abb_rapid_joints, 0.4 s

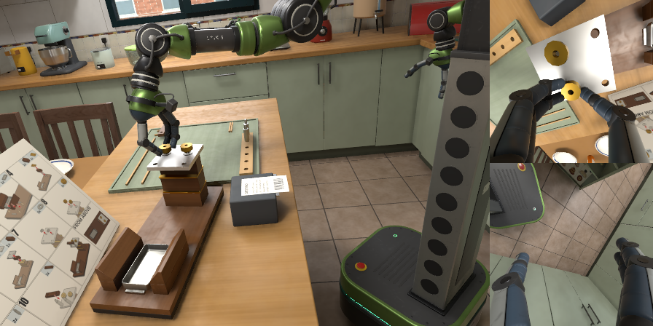R joints 3 -53 126 0 -89 0, 151 -222 954, 42 -2 -91, 91 -4 42, 126, tips 0 -75 146, 12 74 147, -12 74 147. L joints 68 34 62 -21 -71 -139, 286 803 1050, 3 -14 -99, -28 95 -14, 20, tips 0 20 145, 12 -18 146, -12 -16 146. Torso joints 835. Base. Camera -450 1095 1386, 72 -51 -47, -63 -77 -11
T_ROB_R: MoveAbsJ [2.6,-52.7,126.1,0.1,-88.5,0.2], vmax, fine, tool0;
T_ROB_R: g_MoveTo 126.1;
T_ROB_R: Set_thumb [0.0,-74.9,145.6];
T_ROB_R: Set_index [11.5,73.7,146.7];
T_ROB_R: Set_middle [-11.5,73.7,146.7];
T_ROB_L: MoveAbsJ [68.0,33.8,61.8,-20.9,-70.9,-139.1], vmax, fine, tool0;
T_ROB_L: g_MoveTo 19.9;
T_ROB_L: Set_thumb [0.0,20.0,144.9];
T_ROB_L: Set_index [11.5,-17.7,146.1];
T_ROB_L: Set_middle [-11.5,-16.3,146.1];
Set_torso [835.5];
Set_base [0.0,0.0,0.0];

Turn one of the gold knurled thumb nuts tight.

T_ROB_R: Set_index [11.5,73.6,146.8];
T_ROB_R: Set_middle [-11.5,73.6,146.8];
T_ROB_L: MoveAbsJ [69.7,31.7,65.2,-6.3,-64.1,-168.2], vmax, fine, tool0;
T_ROB_L: g_MoveTo 4.8;
T_ROB_L: Set_thumb [0.0,11.8,142.1];
T_ROB_L: Set_index [11.5,-13.7,145.2];
T_ROB_L: Set_middle [-11.5,-12.4,144.2];
Set_base [-0.1,-0.1,0.0];
